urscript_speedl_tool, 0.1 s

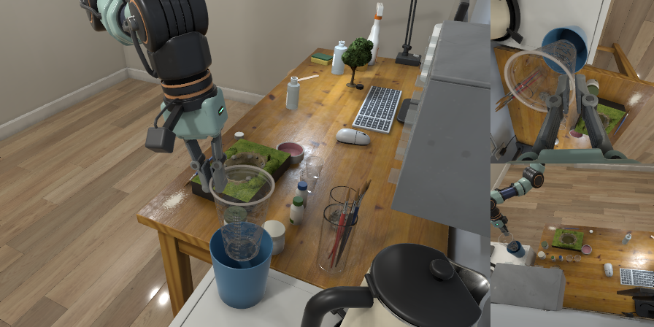R -45 327 429, 18 98 -5, -95 19 25, 7. Base. Camera 624, 0 57 82, 100 0 0

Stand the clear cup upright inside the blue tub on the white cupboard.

speedl(in_tool([0.007, 0.028, 0.145, 0.02, 0.02, -0.03]), a=5)
rq_move(255)
set_base([0.000, 0.000, 0.00])
